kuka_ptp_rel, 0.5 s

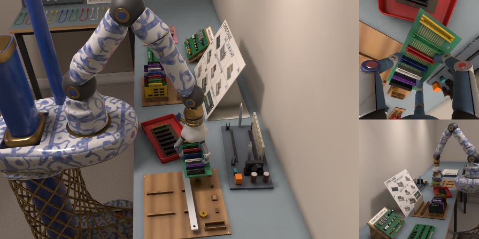R joints 18 31 0 122 1 25 -21, 431 -121 79, 3 0 -100, 100 2 3, 72, tips 0 -47 146, 36 22 146, -36 22 146. Torso joints 576. Base. Camera 320 -1063 1003, 5 78 -63, 100 -9 -3

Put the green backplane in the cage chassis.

PTP_REL {A1 -13.94, A2 7.77, A3 -2.00, A4 -17.78, A5 0.43, A6 10.34, A7 15.07}
GRIP(57.2)
SET_index({index_x 1.3, index_y -0.6, index_z -0.1})
